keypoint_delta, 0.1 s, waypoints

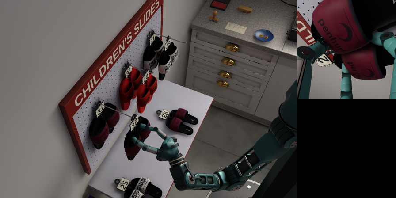R -43 1072 653, -88 -16 45, -46 51 -72, 67, tips 0 -37 161, 45 26 154, -32 19 160. Camera 1444, -1 79 62, 100 1 0

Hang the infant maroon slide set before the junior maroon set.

R457500523491510489506497509t500509499i481488496m506497499
